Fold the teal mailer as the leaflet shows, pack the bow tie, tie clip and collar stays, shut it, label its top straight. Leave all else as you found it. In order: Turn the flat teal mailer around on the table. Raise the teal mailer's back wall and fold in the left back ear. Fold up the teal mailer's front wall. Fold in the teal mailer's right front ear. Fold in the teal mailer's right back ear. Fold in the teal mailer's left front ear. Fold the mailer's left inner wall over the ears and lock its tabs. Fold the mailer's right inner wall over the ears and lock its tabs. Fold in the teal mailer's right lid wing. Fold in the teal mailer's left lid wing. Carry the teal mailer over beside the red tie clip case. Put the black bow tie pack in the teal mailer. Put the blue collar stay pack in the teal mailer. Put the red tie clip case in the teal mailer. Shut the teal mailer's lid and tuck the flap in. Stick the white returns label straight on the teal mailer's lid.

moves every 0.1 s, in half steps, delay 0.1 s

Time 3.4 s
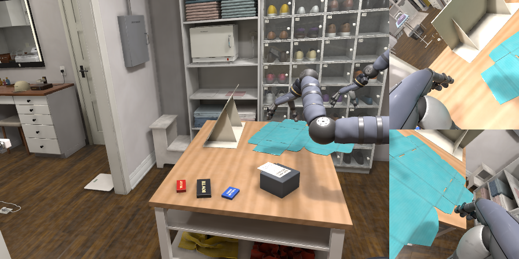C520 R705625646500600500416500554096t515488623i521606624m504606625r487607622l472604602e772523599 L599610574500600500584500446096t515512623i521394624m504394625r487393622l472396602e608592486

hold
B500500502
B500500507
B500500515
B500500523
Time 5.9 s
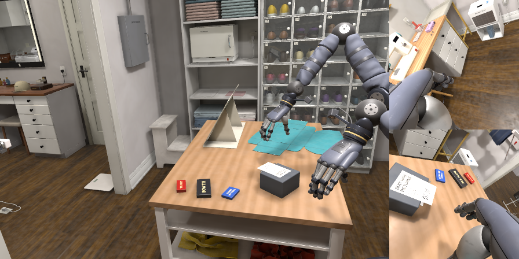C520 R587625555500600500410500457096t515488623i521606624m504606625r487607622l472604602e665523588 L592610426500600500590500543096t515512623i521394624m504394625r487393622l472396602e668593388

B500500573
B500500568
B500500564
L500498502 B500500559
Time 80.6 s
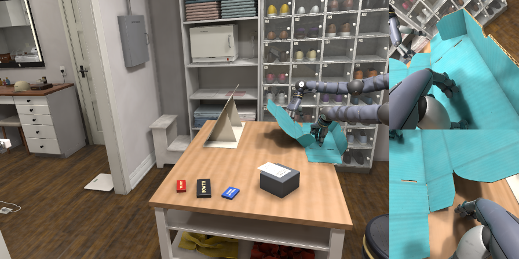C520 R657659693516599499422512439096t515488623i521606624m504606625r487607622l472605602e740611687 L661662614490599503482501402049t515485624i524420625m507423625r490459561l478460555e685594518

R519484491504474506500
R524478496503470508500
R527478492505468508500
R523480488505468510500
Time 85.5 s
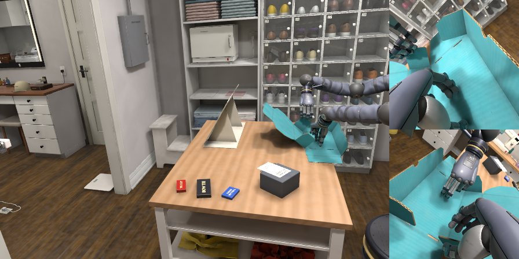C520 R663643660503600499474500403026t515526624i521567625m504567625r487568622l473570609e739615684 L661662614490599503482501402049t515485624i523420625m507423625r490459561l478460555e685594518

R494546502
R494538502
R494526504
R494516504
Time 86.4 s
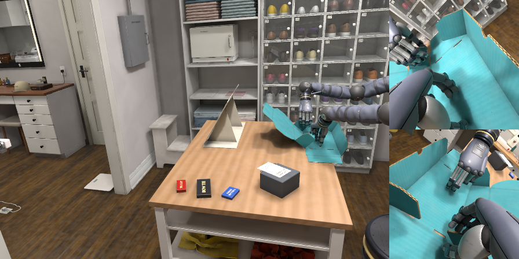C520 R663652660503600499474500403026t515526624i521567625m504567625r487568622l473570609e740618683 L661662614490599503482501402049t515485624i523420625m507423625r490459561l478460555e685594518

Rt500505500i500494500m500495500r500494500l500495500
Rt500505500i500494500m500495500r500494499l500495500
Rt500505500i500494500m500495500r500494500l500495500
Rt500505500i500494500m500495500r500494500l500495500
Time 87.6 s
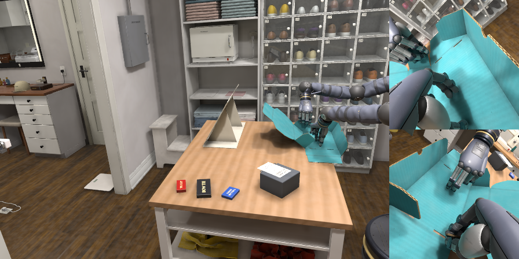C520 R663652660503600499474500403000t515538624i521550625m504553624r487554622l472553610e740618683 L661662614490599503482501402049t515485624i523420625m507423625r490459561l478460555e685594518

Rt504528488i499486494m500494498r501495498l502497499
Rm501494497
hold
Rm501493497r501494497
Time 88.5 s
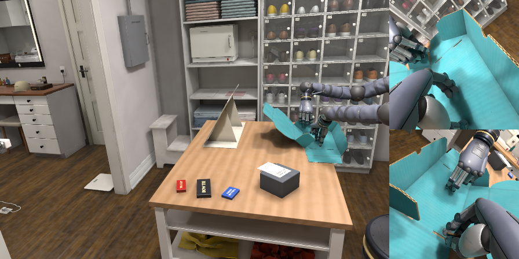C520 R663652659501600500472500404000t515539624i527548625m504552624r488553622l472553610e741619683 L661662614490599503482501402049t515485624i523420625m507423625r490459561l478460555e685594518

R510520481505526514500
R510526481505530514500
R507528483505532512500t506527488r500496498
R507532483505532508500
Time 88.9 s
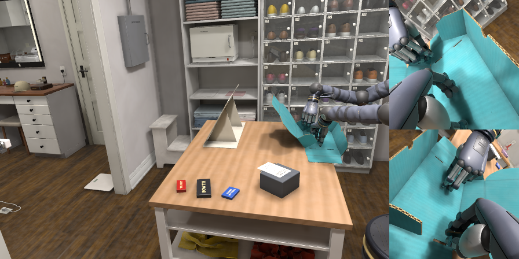C520 R664654655488599506455500411000t514539624i522551625m504552624r488553622l473554610e750628687 L661662614490599503482501402049t515485624i523419625m507423625r490459561l478460555e685594518

R505534484506534506500
R505536486504532506500e532526504
R505536490504526504500i497486494m500494497r501498499l499496498
R504536496502516502500
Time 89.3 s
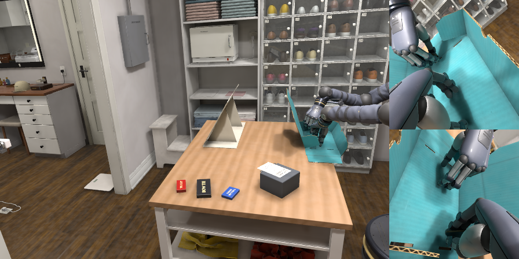C520 R665658651482597515437500422000t514539624i522551625m504552624r487553621l475554610e757634688 L661662614490599503482501402049t515485624i523419625m507423625r490459561l478460555e685594518

R502536500
R500538504t509527487i503487494r500499500l498498499
R498536506
R498540506t510527488i503487495l496500500
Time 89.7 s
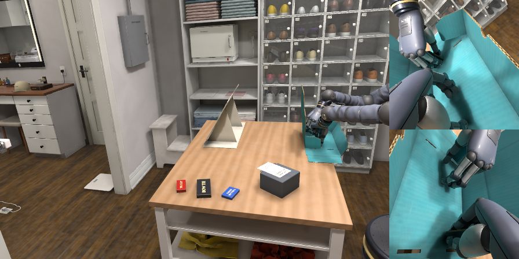C520 R666661650479596517434499425000t513539624i518551625m504552623r488553621l475552608e760637687 L661662614489599503482501402049t514485624i523419625m507423625r490459561l478460555e685594518

R500546506t505527487i501485493m501495498r500498499l498500501
hold
R502548506
hold
Ri497486494l499498499
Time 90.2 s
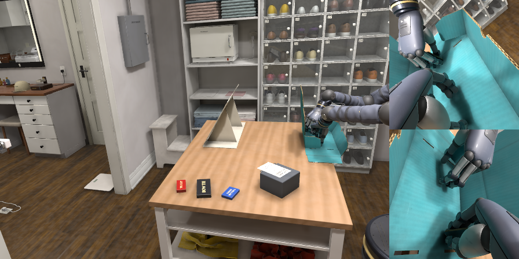C520 R665661650478596516433497425000t515539624i523550625m505551623r488552621l473553609e760637687 L661662614489599503482502402049t514485624i523419625m507423625r490459561l478460555e685594518

R504548506499500490500
R501548508495500490500
R499548510489500489500
R499548512483498489500
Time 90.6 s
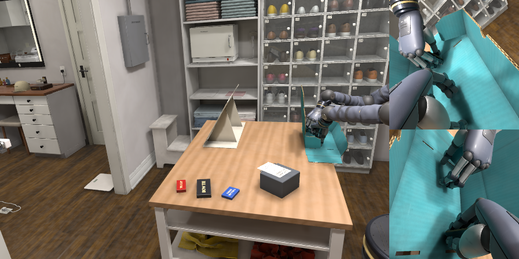C520 R665661650480597513434496425000t513538624i520550625m505551623r488552621l472552609e760637687 L661662614489599504482502402049t514484624i523419625m507423625r490459561l478460555e685594518

R499548512479498488500
R499548512481498489500
R497548510485500489500
R497548508489502489500
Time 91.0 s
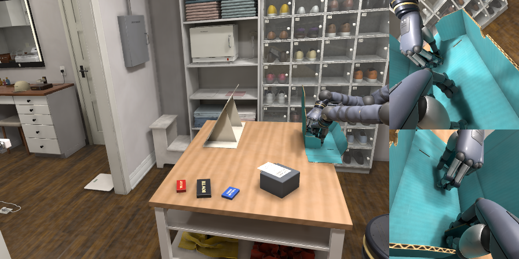C520 R666661651482598500435488425000t513539623i520551626m505552623r488553621l473553609e761637687 L661662614489599504483502402049t514484624i523419625m507423625r490459561l478460555e685594518

hold
hold
L496532498
L498524498t501504501i501497501m500493501r500500501l501500501
L498514500496500498500t502514502i501488502m500480502r500501503l500500502
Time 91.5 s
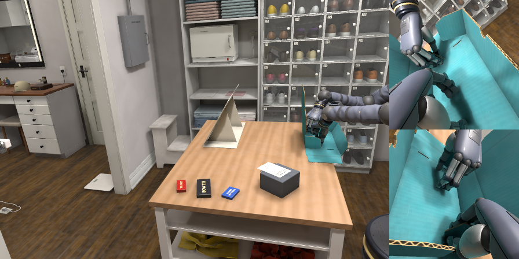C520 R666661651482598498435487425000t513540623i520551626m505552623r487553621l473554609e761637687 L661662614489599503483501402048t514484624i522419625m507423625r490459561l478460555e685594518

L498502502t502525500i501479500m500473501r500502504l500500503
L502480502t501523498i502475497m500478499e498474496
L502456500t500516497i501484496r500500502l500500502
R498548506 L504436494t500507498i500494498
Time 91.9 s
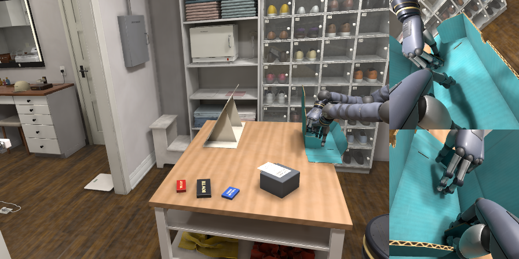C520 R666661651483598498435487425000t513540623i521551626m505552623r487553621l473554609e761637687 L662658613490599502483500402096t515507624i524397625m507396626r490461565l478460558e685592517

L507428488r500499501
L508432481498500500500
L506446468498500502500l501501501e511462459
L506468446500498504500e519470441
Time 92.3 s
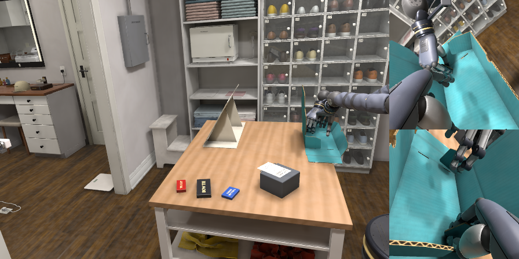C520 R666661651483598498435487425000t513540623i521551626m505552623r487553621l474554609e761637687 L666642609488599502483500402096t515512623i524394624m507394625r490460566l478460559e686583512

L506490424500498506500e528482424
L505500412497498508500
L503502410497498510500
L503504412497498508500
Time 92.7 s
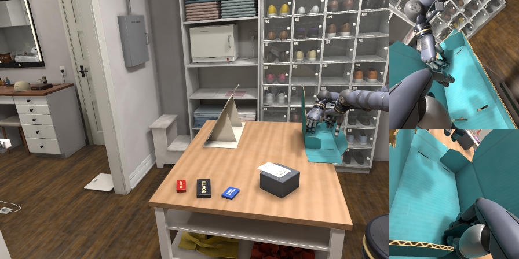C520 R666661651483598498435487425000t513540623i521551626m505552623r487553621l474554609e761637687 L668638591482598501484498401096t515512623i524394624m507394625r490460566l479461560e691578496

L505506412499498508500
L511510415499498508500
L518518419497498510500e564504427
L526528422497496510500
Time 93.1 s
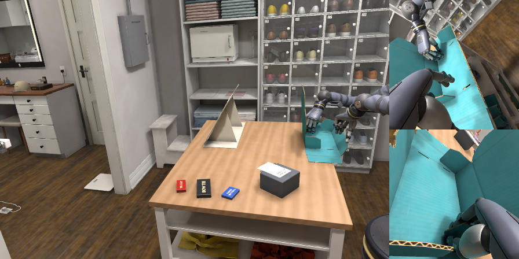C520 R666661651483598498435487425000t513540623i521551626m505552623r487553621l474554609e761637687 L671639572474597501486497401096t515512623i524394624m507394625r490460566l479461560e703580477

L530532426497496508500
L532538428497498508500
L527542436499498508500
L519558463
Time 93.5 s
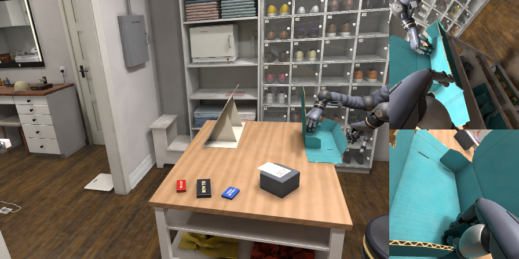C520 R666661651483598498435487425000t513540623i521551626m505552623r487553621l474554609e761637687 L679645555467594499489495401096t515512623i524394624m507394625r490460566l479461560e720583463

L508570497
L500558528498500500500
L498536546
L501520544
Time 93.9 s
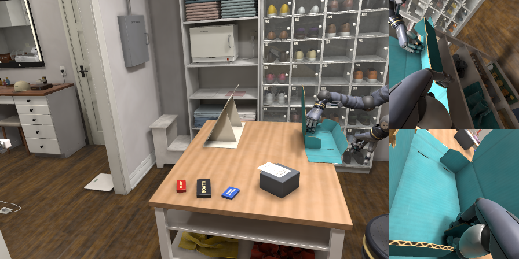C520 R666661651483598498435487425000t513540623i521551626m505552623r487553621l474554609e761637687 L682656555465594499489495401096t515512623i524394624m507394625r490460566l479461560e723586461

L500512532
L495508518
hold
L492504503
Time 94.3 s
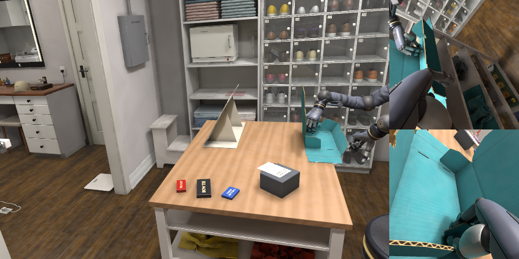C520 R666661651483598498435487425000t513540623i521551626m505552623r487553621l474554609e761637687 L683658560465594499489495401096t515512623i524394624m507394625r490460566l479461560e717587465

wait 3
L490504503
L488506505
L485508507
hold
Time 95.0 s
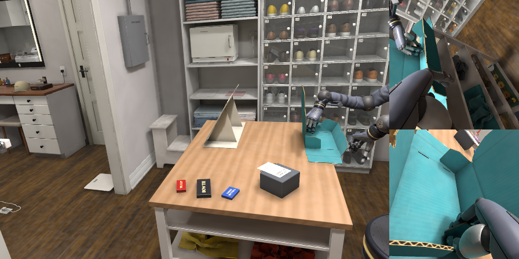C520 R666661651483598498435487425000t513540623i521551626m505552623r487553621l474554609e761637687 L683658560465594499489495401096t515512623i524394624m507394625r490460566l479461560e717587465

hold
hold
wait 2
L484500505498500496500e492490505
L469496506499502492500
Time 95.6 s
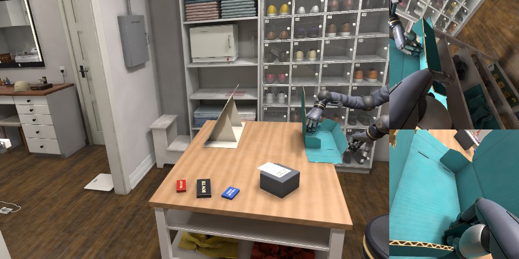C520 R666661651483598498435487425000t513540623i521551626m505552623r487553621l474554609e761637687 L682658560465594499489495401096t515512623i524394624m507394625r490460566l479461560e716587466

L451490508497504488500
L437484511497504484500
L430482521498506480500
L434486529498506480500
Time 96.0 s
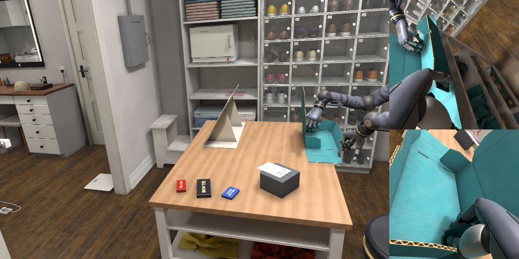C520 R666661651483598498435487425000t513540623i521551626m505552623r487553621l474554609e761637687 L673655561474597498486494401096t515512623i524394624m507394625r490460566l479461560e711584470

L439486539498506480500m499500500
L448488548496506478500m498500500
L459492559496506478500e446496570
L471496564496506480500e450496570
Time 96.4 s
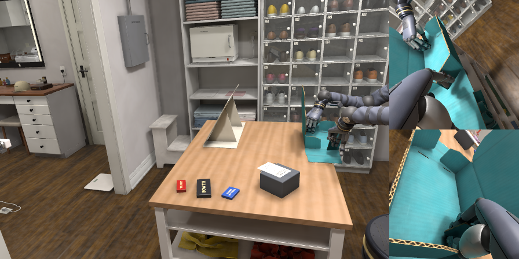C520 R666661651483598498435487425000t513540623i521551626m505552623r487553621l474554609e761637687 L663651570490599497480495402096t515512623i524394624m506394625r490460566l479461560e700584481

L481502567495504482500m499499500e456500573
L493510568495502482500
L505516565496500480500m500498500
L516524557494500477500
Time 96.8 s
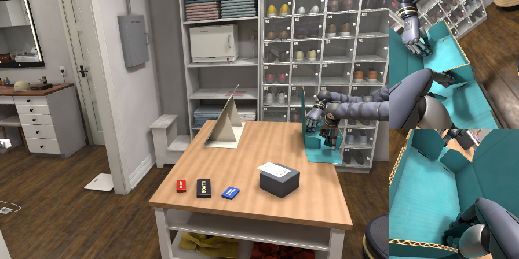C520 R666661651483598498435487425000t513540623i521551626m505552623r487553621l474554609e761637687 L662651583504600494476495403096t515512623i524394624m505394625r490460566l479461560e691584497

L524530548494500477500m501500500
L529534538494498479500
L524528526495498484500
L515522515497500490500
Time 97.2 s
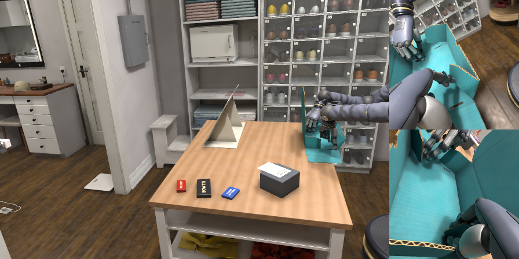C520 R666661651483598498435487425000t513540623i521551626m505552623r487553621l474554609e761637687 L670656592519598490476494403096t515512623i523395624m506393625r490460566l479461560e687588507

L505514508i501499500
L498508506500500498500
hold
hold
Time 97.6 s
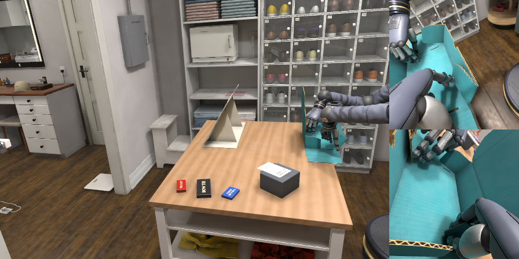C520 R666661651483598498435487425000t513540623i521551626m505552623r487553621l474554609e761637687 L672658593522597489476495403096t515512623i524394624m506393625r490460566l479461560e687590509

L484502497500500502500e500490496
L473500488502500506500
L458494475503500514500i500501500
L447492460504502520500
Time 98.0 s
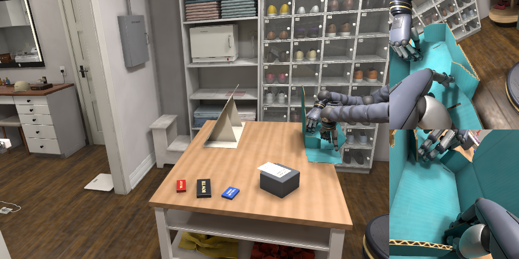C520 R666661651483598498435487425000t513540623i521551626m505552623r487553621l474554609e761637687 L669657591518598490476495403096t515512623i524393624m506393625r490460566l479461560e687589508

L446494444504500520500
L451498432505496518500e525492440
L461504427503496514500e527492442
L473508432501496508500e528496446
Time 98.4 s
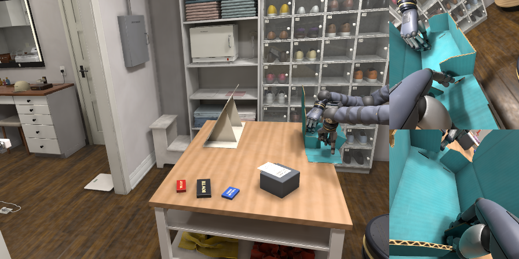C520 R666661651483598498435487425000t513540623i521551626m505552623r487553621l474554609e761637687 L659655577503600494478495403096t515512623i524395624m506393625r490460566l479461560e691587497

L482510450500496504500e523498460
L486510471500496502500
L489506489
L492506501498500500500
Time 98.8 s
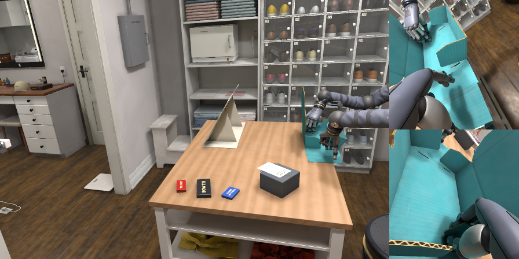C520 R666661651483598498435487425000t513540623i521551626m505552623r487553621l474554609e761637687 L656656567499600495481495402096t515512623i524395624m506394625r490460566l479461560e696586488

hold
hold
hold
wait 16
L500506498502490500500
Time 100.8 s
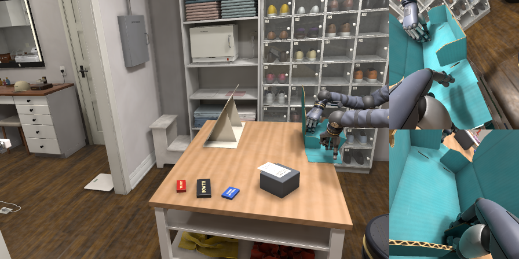C520 R666661651483598498435487425000t513540623i521551626m505552623r487553621l474554609e761637687 L656655567499600495481495402096t515512623i524394624m506394625r490460566l479461560e696586488

L511508491506480500500
L521510484508468503500
L530514480510460503500
L534512479512456503500
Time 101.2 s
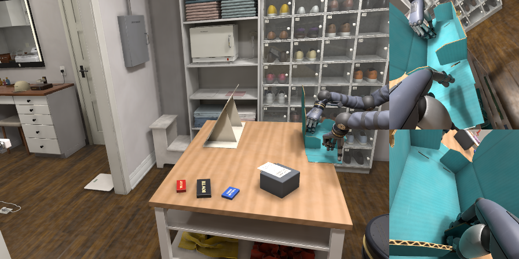C520 R666661651483598498435487425000t513540623i521551626m505552623r487553621l474554609e761637687 L660656565498600498495498400096t515512623i524394624m506394625r490460566l479461560e700586481

L534512479514456503500
L534512479514456503500
L536514479512454503500
L536514481512456503500
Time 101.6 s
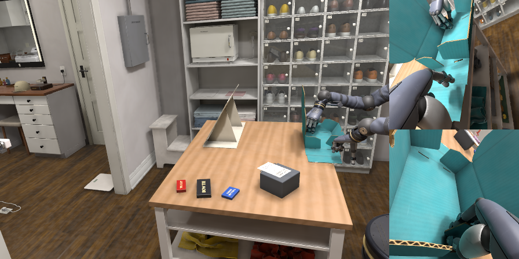C520 R666661651483598498435487425000t513540623i521551626m505552623r487553621l474554609e761637687 L669658560494600507528508404096t515512623i524394624m506394625r490460566l479461560e712586468

L534514481512458503500
L530512480512456503500
L530514480512456503500
L523522484512460505500e537518483
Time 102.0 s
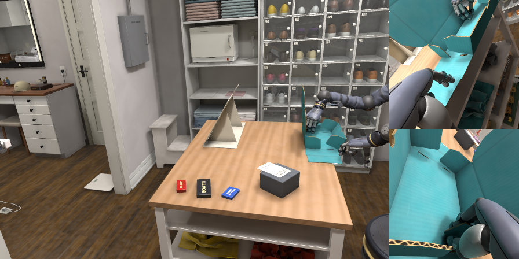C520 R666661651483598498435487425000t513540623i521551626m505552623r487553621l474554609e761637687 L678660555487598513557518420096t515512623i524394624m506394625r490460566l479461560e724588460

L517532489511464509500e523524492
L508548497513470513500e504532502
L500562502515476517500e493544510
L493570508515480519500e485558519
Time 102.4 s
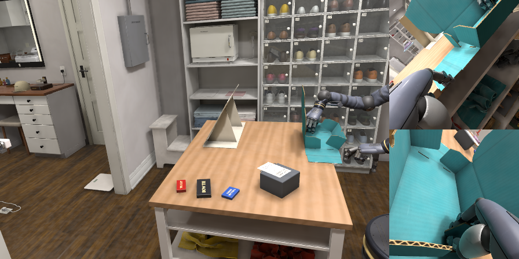C520 R666662651483598498435487425000t513540623i521551626m505552623r487553621l474554609e761637687 L683666552477596518574529440096t515512623i524394624m506394625r490460566l479461560e729593458

L491570509515482519500
L479554512511488515500
L463530513505494508500
L457512513
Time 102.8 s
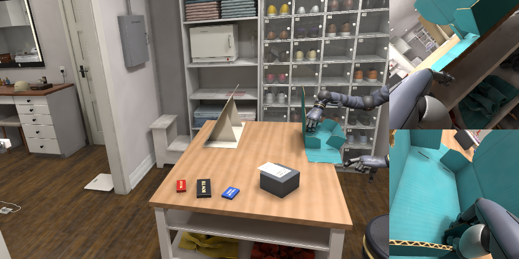C520 R666662651483598498435487425000t513540623i521551626m505552623r487553621l474554609e761637687 L681679553461589524576545453096t515512623i524394624m506394625r490460566l479461560e726605462

L463504511
L475504508
hold
hold
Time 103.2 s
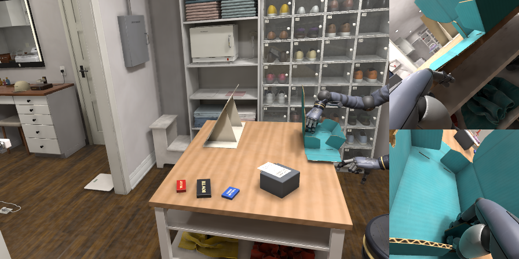C520 R666662651483598498435487425000t513540623i521552626m505552623r487553621l474554609e761637687 L675680554460588524576547455096t515512623i524394624m506394626r490460566l479461560e724607464

hold
hold
Lm500498499
hold
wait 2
